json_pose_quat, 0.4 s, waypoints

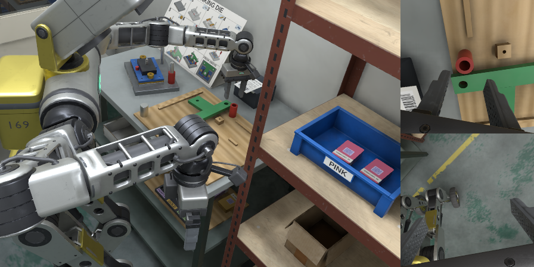R 275 -376 316, 0 0 -100, 0 -100 0, 110. L 566 328 102, -1 0 -100, -99 -17 1, 46. Base. Camera 153 -895 985, 19 74 -65, 98 -16 10
{"right": {"position": [0.275, -0.376, 0.316], "rotation": [0.000, 1.000, 0.000, 0.000], "gripper": 0.110}, "left": {"position": [0.566, 0.328, 0.102], "rotation": [0.003, 0.764, -0.645, -0.007], "gripper": 0.046}, "base": [0.000, 0.000, 0.000]}

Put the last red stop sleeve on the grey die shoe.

{"right": {"position": [0.275, -0.375, 0.316]}, "left": {"position": [0.571, 0.323, 0.084], "rotation": [-0.003, 0.760, -0.650, -0.007]}}
